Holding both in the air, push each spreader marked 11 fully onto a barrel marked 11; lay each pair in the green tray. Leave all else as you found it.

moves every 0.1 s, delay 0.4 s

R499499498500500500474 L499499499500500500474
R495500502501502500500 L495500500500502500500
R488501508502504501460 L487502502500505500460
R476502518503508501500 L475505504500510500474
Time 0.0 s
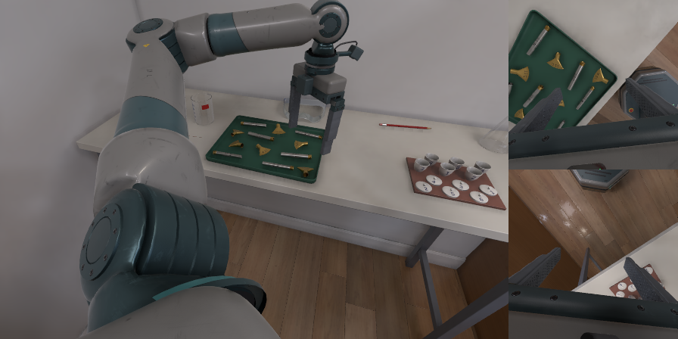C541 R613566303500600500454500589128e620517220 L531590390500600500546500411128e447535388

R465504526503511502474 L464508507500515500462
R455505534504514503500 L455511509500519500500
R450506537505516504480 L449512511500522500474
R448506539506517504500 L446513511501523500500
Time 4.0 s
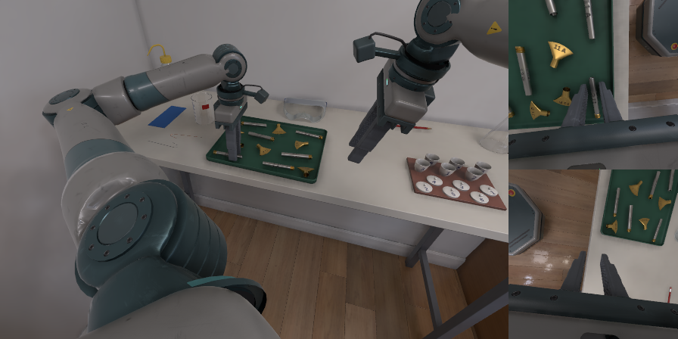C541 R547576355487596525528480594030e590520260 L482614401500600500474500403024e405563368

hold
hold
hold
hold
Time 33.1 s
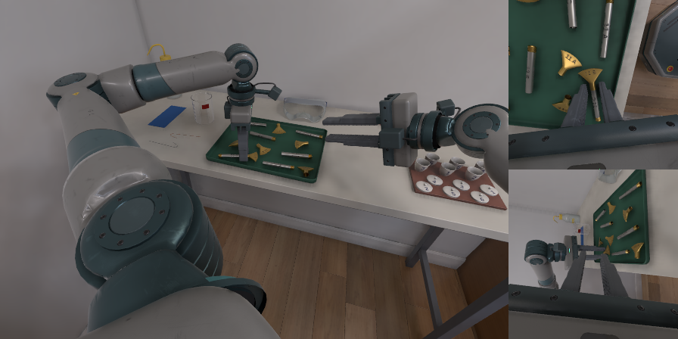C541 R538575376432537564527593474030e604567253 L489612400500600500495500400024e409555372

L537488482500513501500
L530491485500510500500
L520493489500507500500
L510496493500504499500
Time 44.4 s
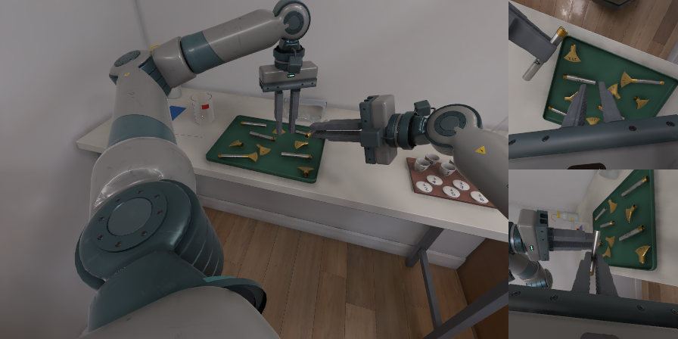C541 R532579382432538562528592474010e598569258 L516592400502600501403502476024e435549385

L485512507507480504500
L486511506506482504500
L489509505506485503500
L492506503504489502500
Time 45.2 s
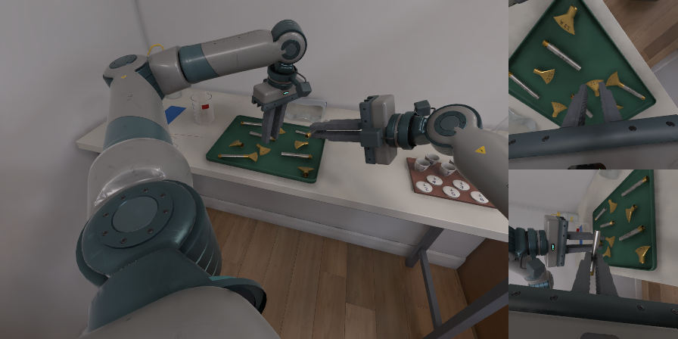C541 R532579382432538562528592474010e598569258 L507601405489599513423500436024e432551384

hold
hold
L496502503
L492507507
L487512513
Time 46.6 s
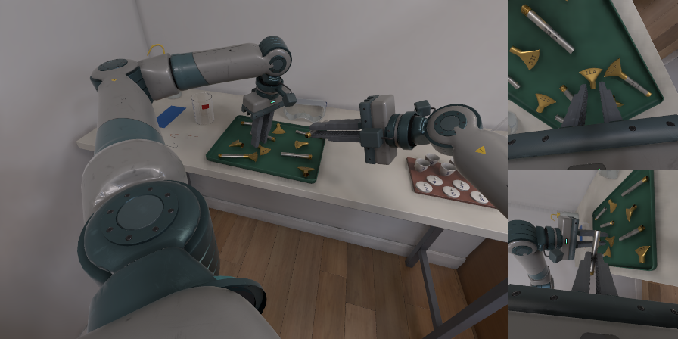C541 R532579382432538562528592474010e598569258 L499611413488598513425500434024e425552382

hold
L500499498500500500476
hold
hold
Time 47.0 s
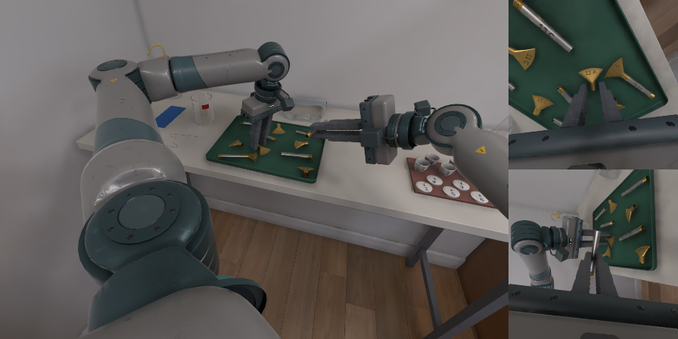C541 R532579382432538562528592474010e598569258 L499613414488598513425500434024e425552381

hold
hold
hold
L500493499
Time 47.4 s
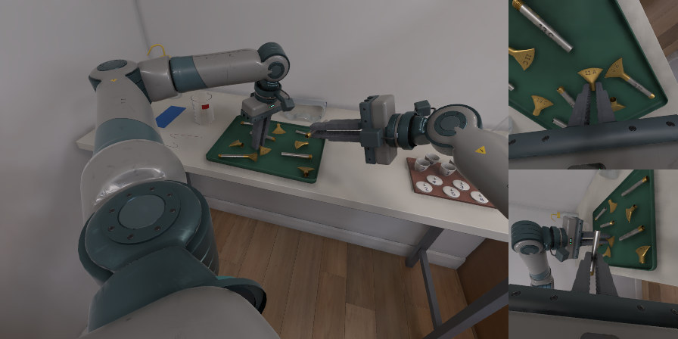C541 R532579382432538562528592474010e598569258 L499613414488598513425500434012e425552381

L500488499500499500500
L503482499500496499500
L506479499499493497500
L511479499498488496500
L514480499498484494500
L517482499497480494500
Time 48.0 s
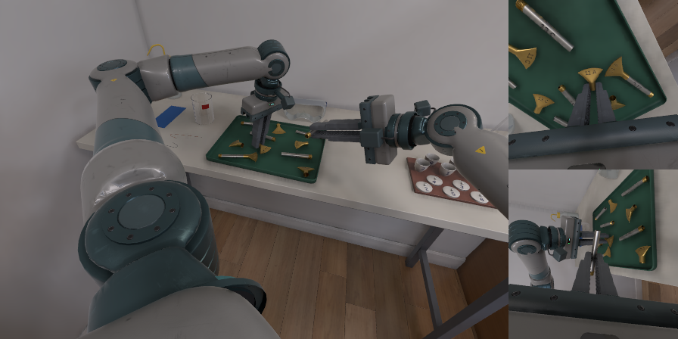C541 R532579382432538562528592474010e598569258 L499610414488598513426500433012e426552382

L518484499497479493500
L519484499496478493500
L519485499496478493500
L520484499496478494500
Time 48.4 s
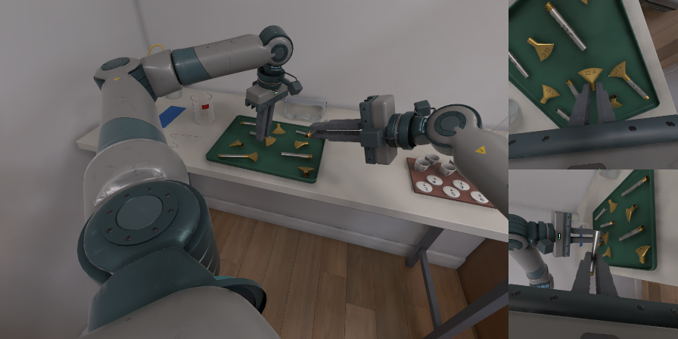C541 R532579382432538562528592474010e598569258 L504604414492599509439502421012e429552383

L520484499495477494500
L520485498495478494500
L520485498494477495500
L521485496494478495500
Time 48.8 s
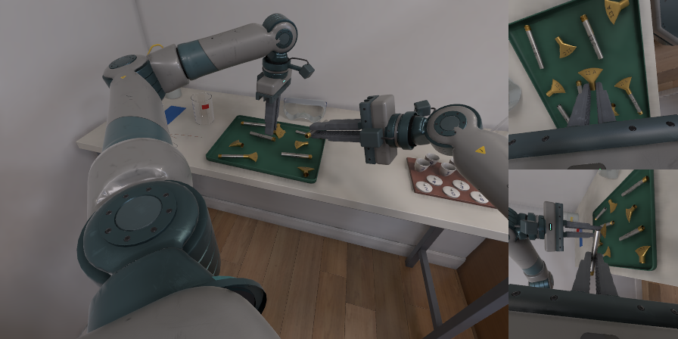C541 R532579382432538562528592474010e598569258 L510599414499600503461502408012e433551385

L523485493494478495500
L524485490493478496500
L525484488493478496500
L525484487492478496500e516495504
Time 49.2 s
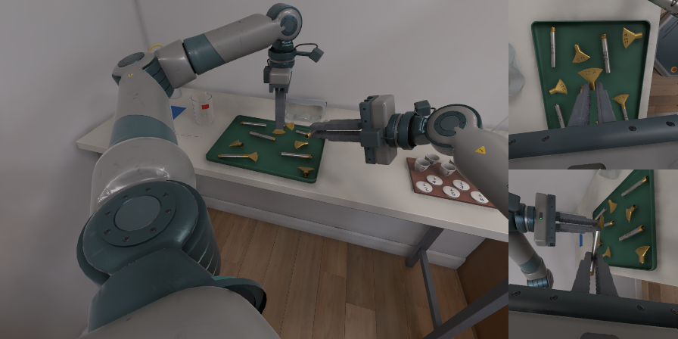C541 R532579382432538562528592474010e598569258 L517594414505600496487497401012e437550386

L525485487492478497500e515495504
L526485486492478497500e516494504
L526485486491478497500
L526484486491478498500
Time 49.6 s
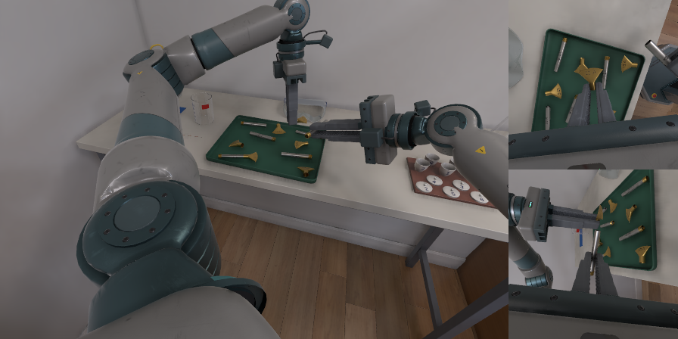C541 R532579382432538562528592474010e598569258 L526590410512599490513489402012e442549388

L526484486490478498500
L526484487490478498500
L526485487490479498500
L523486486490481499500
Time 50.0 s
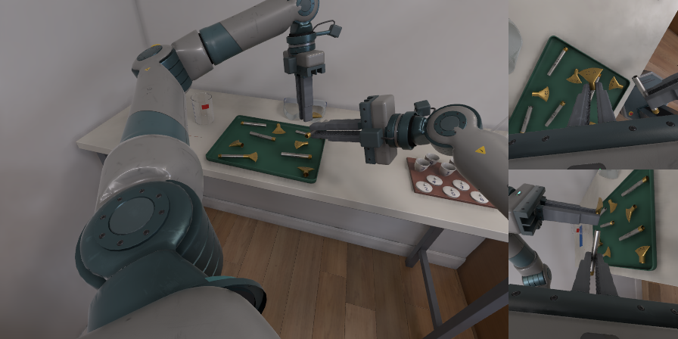C541 R532579382432538562528592474010e598569258 L535585406518597484538478410012e447547389

L519487486491483500500
L512489485493486500500
L505492485495490500500
L497495485497494499500
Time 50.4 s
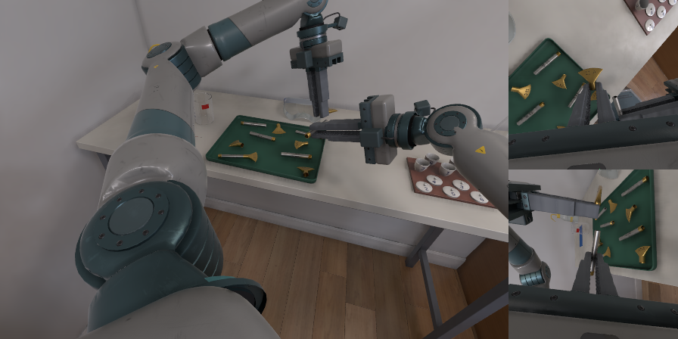C541 R532579382432538562528592474010e598569258 L543580402524594478558468426012e452546390

L493497486
L492498489
L494498492
hold
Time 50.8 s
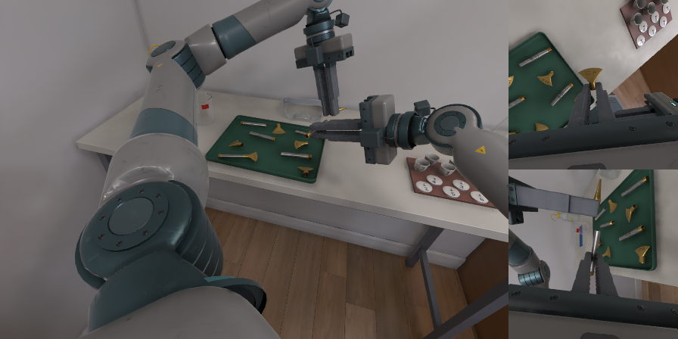C541 R531579382432538562528593474010e598569258 L546577397527593475568463437012e452546390

hold
L499499498
hold
hold
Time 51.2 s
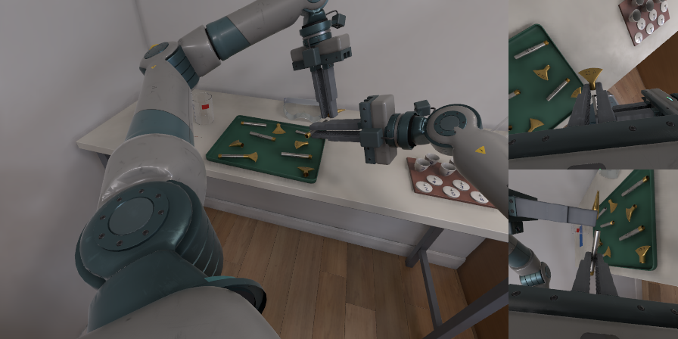C541 R532579382432538562528592474010e598569258 L544577395528593475568462438012e450546390

hold
R501498501
R502497503500500501500
R503496504
R503496504
R503495504
R503495504
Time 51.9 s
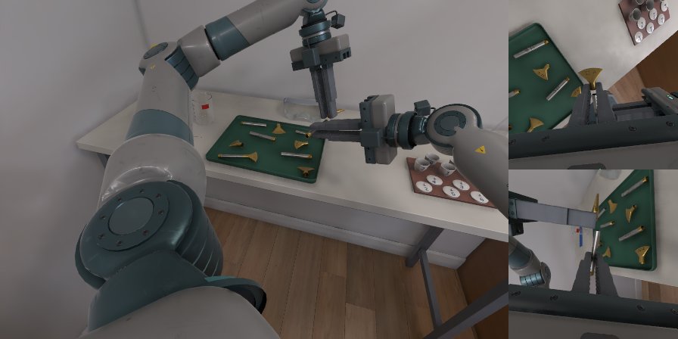C541 R532579383431538562528593474010e597569259 L544577395528593475568462438012e450546390

R502495504
R501495502
R500495501
R499495500
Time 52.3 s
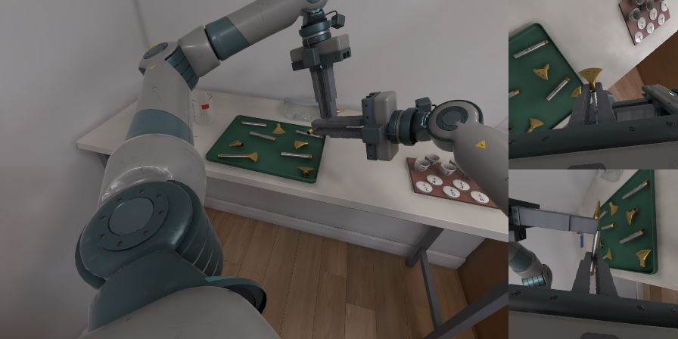C541 R533578385431537562527593474010e596568260 L544577395528593475568462438012e450546390

R500496500
R500497501
R502499501
R503500501 L499499498500500501500
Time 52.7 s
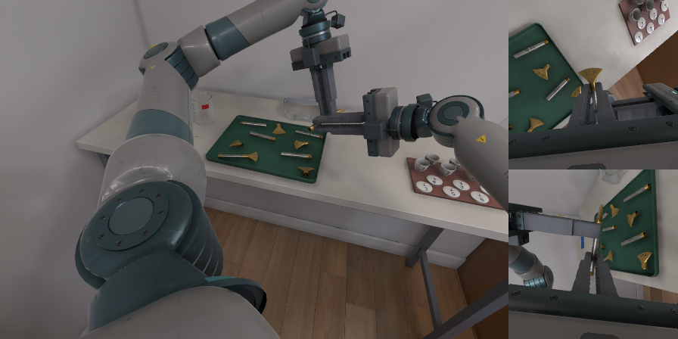C541 R533577386431537562527593474010e595567261 L544577395528593474568462438012e450546390

hold
R503500500500501500500
R502499500
hold
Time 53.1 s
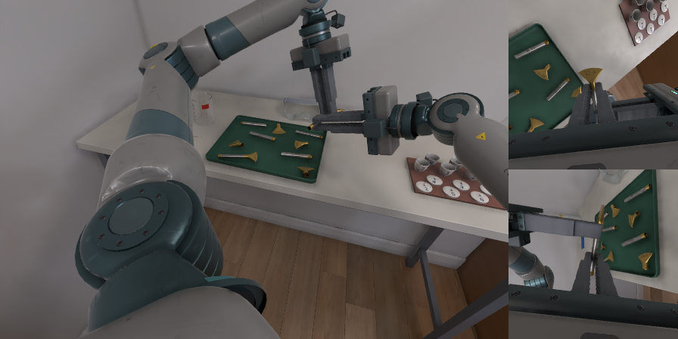C541 R534576386431538562527593474010e594567262 L544577395528593475568462438012e450546390

hold
hold
R502499499 L499498497
R501499498
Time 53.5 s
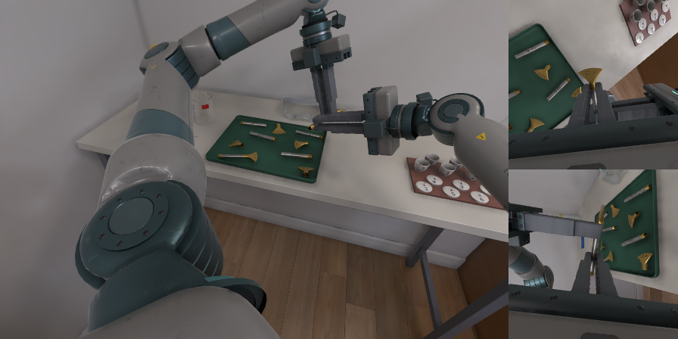C541 R534576386431538562527593474010e594567262 L544577395528593475569463438012e450546390

R501500497
R502501497
R502502497
R502503498
hold
R502501499
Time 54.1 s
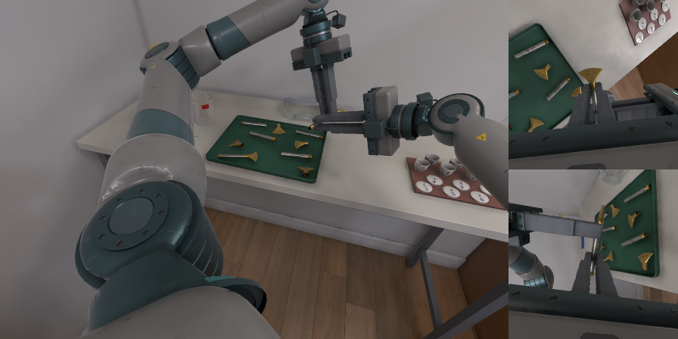C541 R534576386431538562527593474010e595567261 L544577395527593475569463438012e450546390

R502500500
R502499501
hold
R502499500
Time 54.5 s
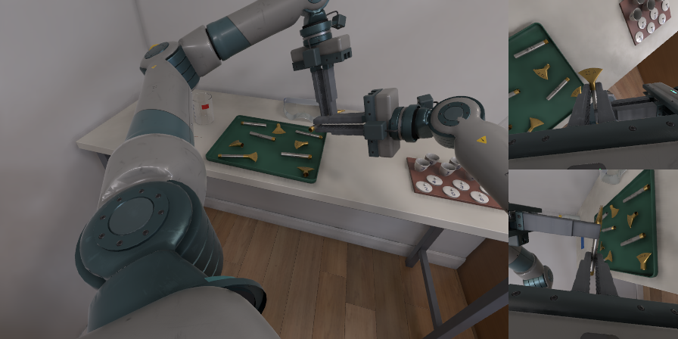C541 R534577386431537562527593475010e595568261 L544578395527593475569463438012e450546390

hold
hold
R502499500
R503498502
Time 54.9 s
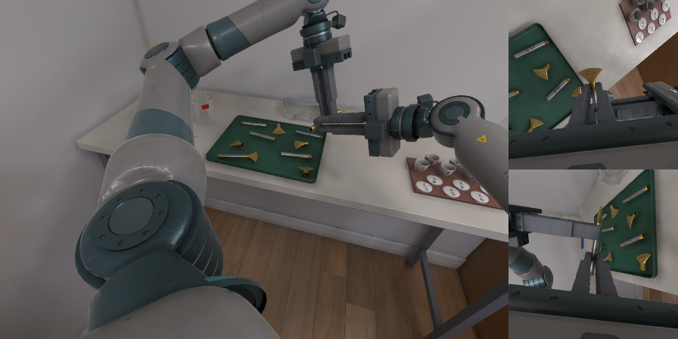C541 R534577386431537562527593474010e595568261 L544577395527593475569463438012e450546390

R504498503
R505498504
R505499504
R505499504
R505499504
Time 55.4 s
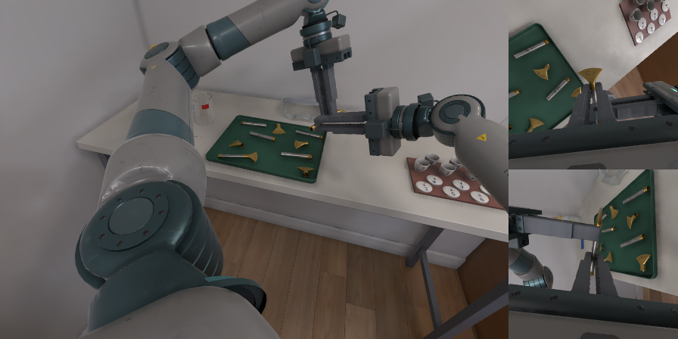C541 R535577387431537562527593474010e594567262 L544577395527593475569463438012e450546390

R505499504
hold
hold
hold
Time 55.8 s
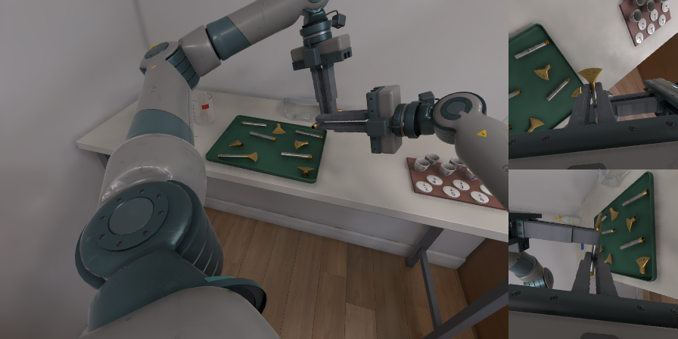C541 R536577388431538562527593474010e593567263 L544577395528593475569463438012e450546390

R503499500500501500514
hold
hold
hold
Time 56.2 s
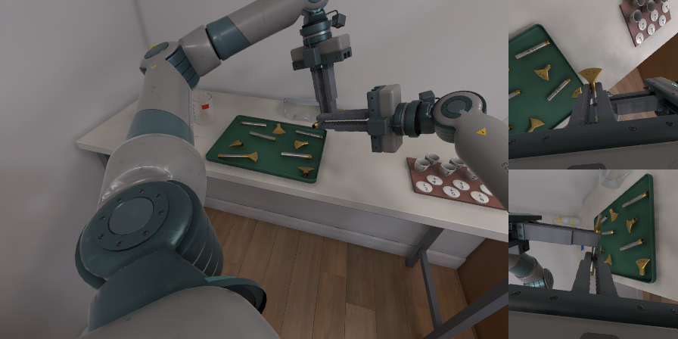C541 R537577389431538562527593474010e592567263 L544577395528593475569463438012e450546390

R499498498500500500506
R503497495
R506495491 L499500499
R508493484 L494506504501498502500
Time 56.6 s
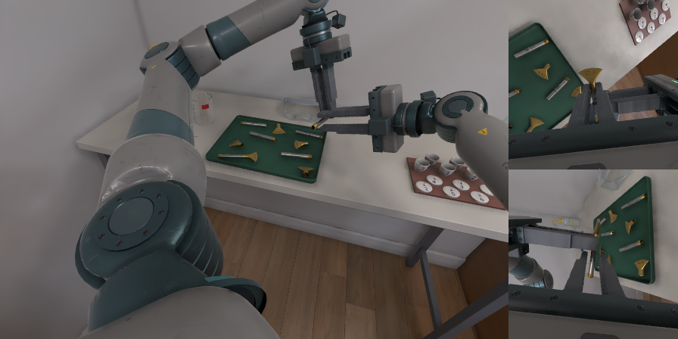C541 R537577389431538562527593474024e592567264 L544577395527593475569463438012e450546390

R507493478 L488514511503496505500
R502495473501501499500 L479525521505494508500
R497497472 L472533529508492511500
R493499475 L466541535509490513500
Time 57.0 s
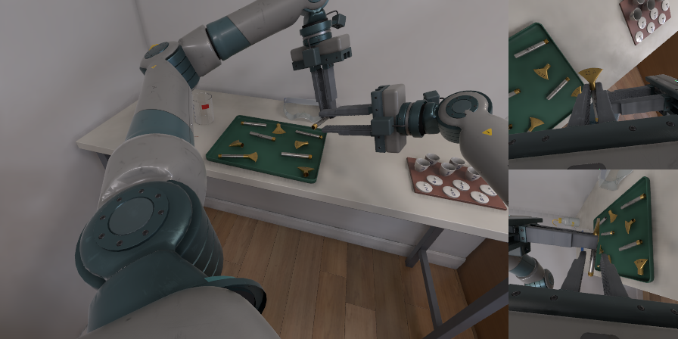C541 R539576387431538562527593474030e595566262 L544578395527593475569463438012e450546390

R492500480 L463545538511489514500
R494500488 L463546538511489514500
R496500493 L466545535511489513500
L473541528509491510500
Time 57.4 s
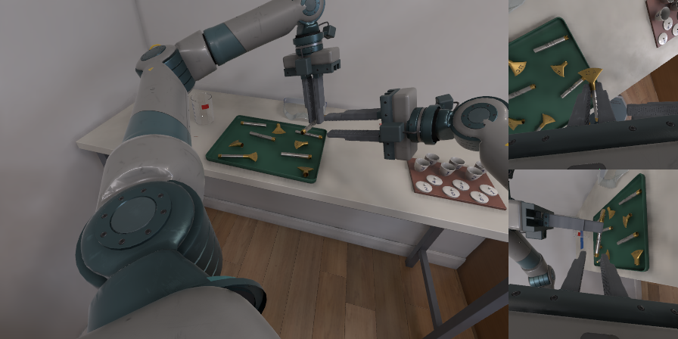C541 R539575379432538563527593474030e603567254 L535588404518597484578476442012e446548389

L480535520507493507500
L487527511
L493519504
L498511501501500501500
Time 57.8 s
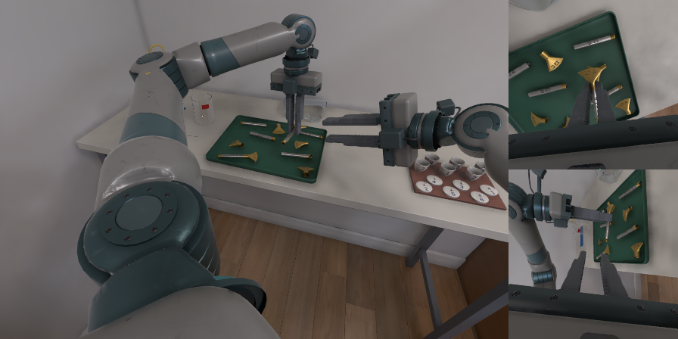C541 R538575376432538563528593474030e605567252 L524604417504600496587495451012e443551388

L500506499501500501510
L500502499500500500509
L500500498500500500500
hold
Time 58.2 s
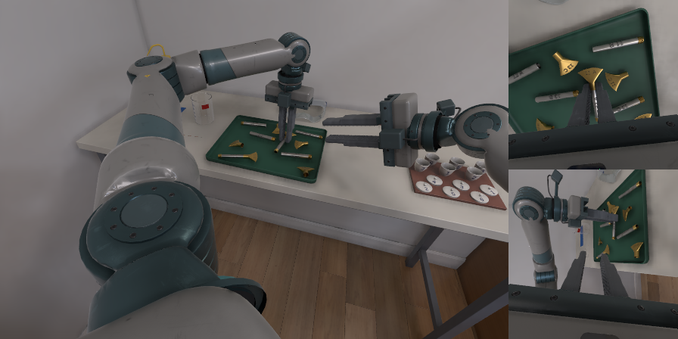C541 R538575376432538563527593474030e604567252 L521613420501600500589499453012e442553388

hold
hold
L500494499500499500503
L500489499
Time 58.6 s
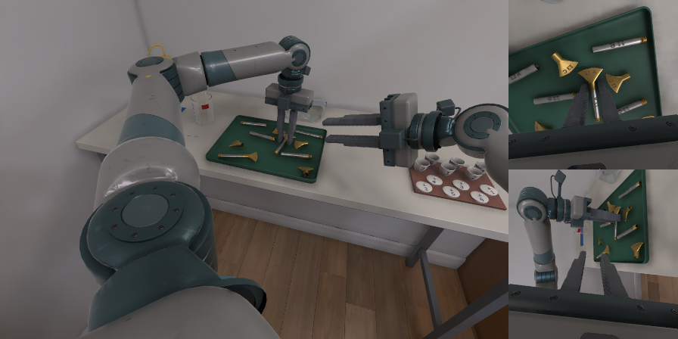C541 R538575376432538563527593474030e604567252 L521614420500600500588500453021e442553388

Re498501502 L501484500500496500500e504494501
L502484501500492500500
L504486503500486500500
L506490504501482500500
L507493505501479500500
